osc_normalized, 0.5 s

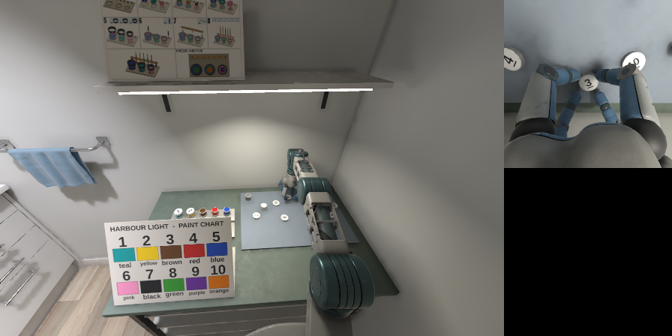R 764 -61 839, 0 0 -100, 67 74 0, 44, tips 0 -32 157, 31 0 157, 0 31 157, -32 0 157. Base. Camera 27 162 1565, 81 -1 -59, -2 -100 0

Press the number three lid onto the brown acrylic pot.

[-0.001, 0.002, -0.101, 0.000, 0.000, 0.000, 0.59, 0.000, 0.043, -0.004, -0.047, 0.000, -0.004, 0.000, -0.037, -0.003, 0.037, 0.000, -0.003, 0.000, 0.000, 0.000]
